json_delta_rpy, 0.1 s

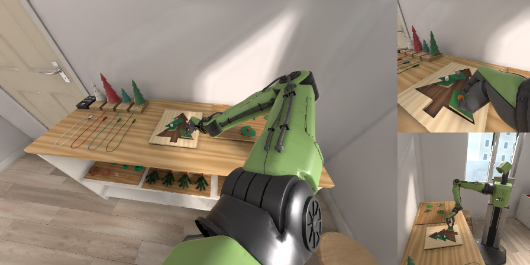R 489 -399 49, 45 32 -83, 70 -71 11, 4, tips 17 32 124, 16 57 126, 7 44 65, -10 42 57. Base. Head -49 46. Camera 103 -61 563, 46 -52 -72, -75 -66 0

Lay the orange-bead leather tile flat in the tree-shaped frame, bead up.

{"arm": {"position": {"x": -0.1, "y": 0.4, "z": -0.7}, "rotation": {"roll": -0.7, "pitch": 0.2, "yaw": 1.7}, "grip": 0.00}}
